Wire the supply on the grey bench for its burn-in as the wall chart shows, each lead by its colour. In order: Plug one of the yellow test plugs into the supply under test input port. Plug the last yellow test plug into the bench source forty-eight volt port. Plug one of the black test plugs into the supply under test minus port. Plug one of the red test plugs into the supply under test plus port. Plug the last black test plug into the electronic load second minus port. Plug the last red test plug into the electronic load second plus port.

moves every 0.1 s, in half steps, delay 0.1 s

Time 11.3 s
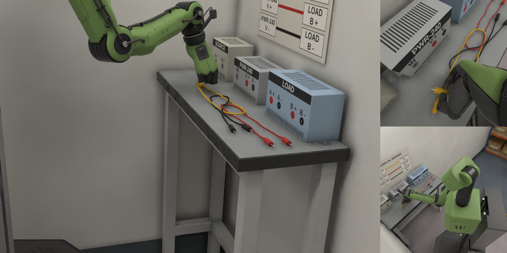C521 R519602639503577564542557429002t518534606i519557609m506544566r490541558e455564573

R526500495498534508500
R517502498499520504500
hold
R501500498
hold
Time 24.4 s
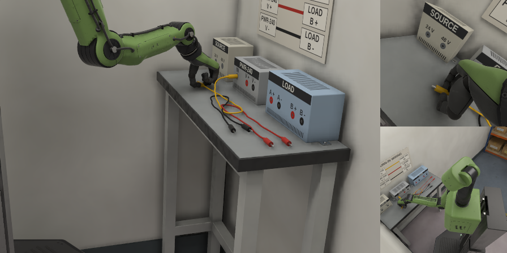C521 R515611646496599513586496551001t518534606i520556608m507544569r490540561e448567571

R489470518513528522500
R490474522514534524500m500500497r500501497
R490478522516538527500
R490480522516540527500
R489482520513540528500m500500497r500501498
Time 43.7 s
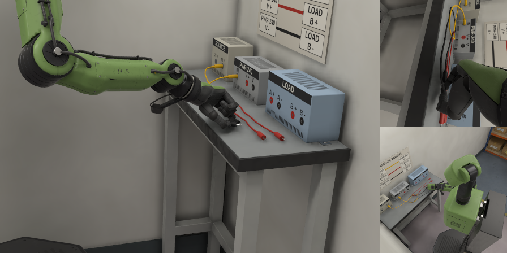C521 R533608555573562472536499593002t518533606i518557607m507543568r490541561e433559504

R508450542456484494500m500501498r500501498
R508460556454480498500
R512472572454478504500r500501499
R514482588458474510500
R514490598462470512500t500503498r500501500
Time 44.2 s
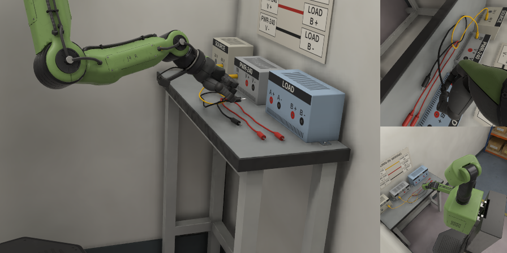C521 R537595570580546463519539590002t518533606i518557607m507544565r490542557e439567526

R514500602466466514500t500504497i501496498m500501499r500501499
R514510604468462516500t500505497i501495498
R512516606472460516500t500506497i501494498m500501498
R510520604476460514500t500506496i501494497
R508524586482466510500t501507496i501493497
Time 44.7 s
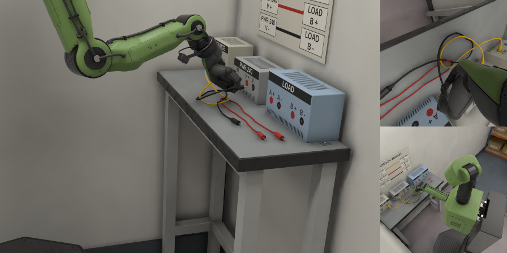C521 R540597595584547475487563577003t517534606i519557608m507545564r490543556e446567551

R506528560488476506500t501508496i501492497
R502522532494488504500
Rt501509495
R498502504t501506496i501494497r500501499
Rt501504497i501496498
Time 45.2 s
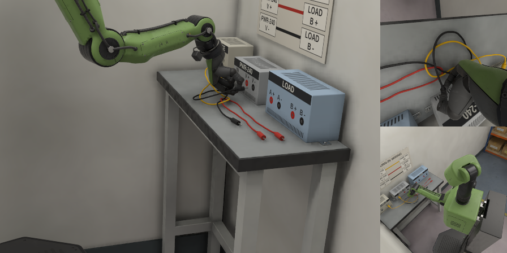C521 R542602609585550486470569566003t517534607i518557608m507545563r490543556e450564563

Rm500499501r500500501
Rm500499502
Rt500504497i500496499r500499502
hold
hold
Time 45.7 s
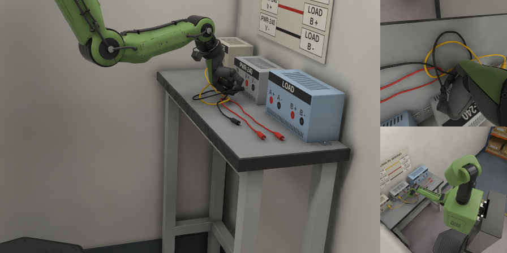C521 R542602609585550486470569566002t517534607i519557608m507544564r490543557e450564563

hold
hold
hold
R506498504504504500500
R512498506508508500500
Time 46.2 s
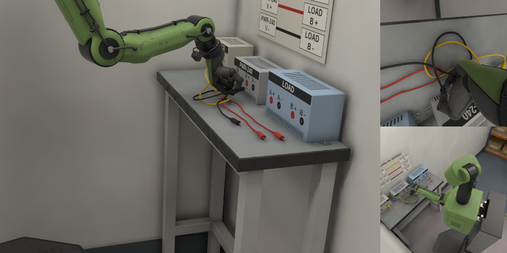C521 R542602609585550486470569566002t517534606i518557609m507544565r490543558e450564563

R512498506506508500500
R512498506504506500500
R510498504
R510500504
R510500504
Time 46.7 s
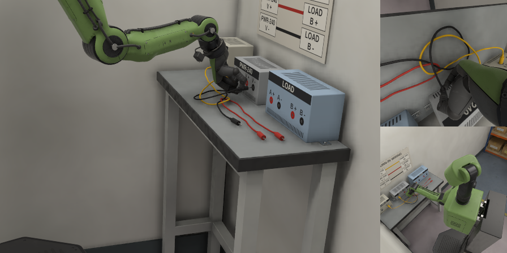C521 R545602610584551483474566571002t517534606i518557609m507544565r490543558e453562564

R510498504
R506496504
R502494504
R500496504i501495497
R500496504
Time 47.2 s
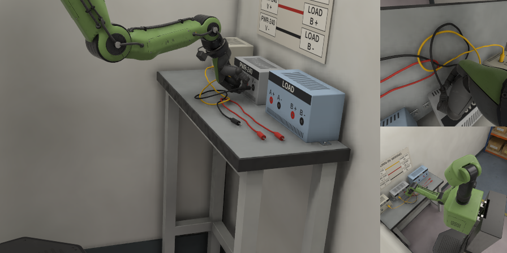C521 R547601611584551483474566571002t517534606i518558609m507544565r490543558e454561565

R500498502t500503499
R500500500
hold
hold
hold
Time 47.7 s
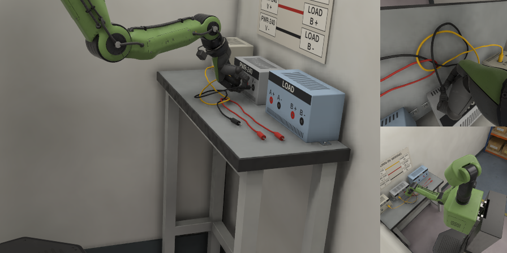C521 R547601612584551483474566571002t517534606i518557609m507544565r490543558e454561565

hold
R500502498
hold
hold
hold
